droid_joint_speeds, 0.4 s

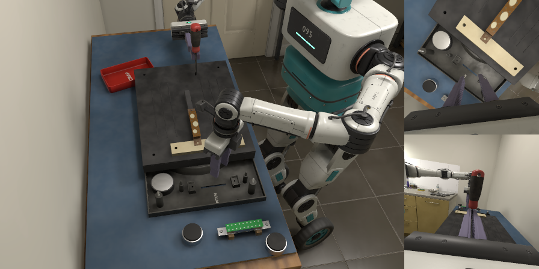R joints 101 82 -118 109 7 48 -110, 447 -183 225, 27 96 -6, 96 -27 0, 5. L joints 97 36 -93 80 -84 89 -15, 549 202 115, 3 -5 -100, -85 -52 0, 42. Torso joints 363. Base. Camera 901 807 1020, -30 -61 -74, -90 43 1

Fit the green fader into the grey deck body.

[0.00, 0.00, 0.00, 0.00, 0.00, 0.00, 0.00, 1.00, -0.04, 0.36, -0.06, -0.11, -0.08, 0.03, 0.58, 0.67, 0.000, 0.000, 0.000, 0.000]
